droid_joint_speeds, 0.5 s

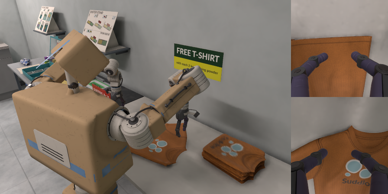R joints 114 19 -125 83 -64 24 -28, 461 -233 885, -1 0 -100, -100 -2 1, 46, tips 0 -32 146, 0 31 146. L joints 114 14 -124 83 -64 23 -21, 457 197 886, 1 0 -100, 100 1 1, 45, tips 0 31 146, 0 -31 147. Torso joints 452. Base. Camera -443 -657 1579, 73 52 -44, 56 -83 -5

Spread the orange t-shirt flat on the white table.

[-0.19, -0.04, -0.06, -0.09, 0.13, -0.11, -0.01, 0.64, 0.000, 0.000, 0.000, 0.000, 0.000, 0.000, -0.19, -0.04, -0.05, -0.11, 0.10, -0.11, -0.03, 0.64, 0.000, 0.000, 0.000, 0.000, 0.000, 0.000, 0.000, 0.000, 0.000, 0.000]
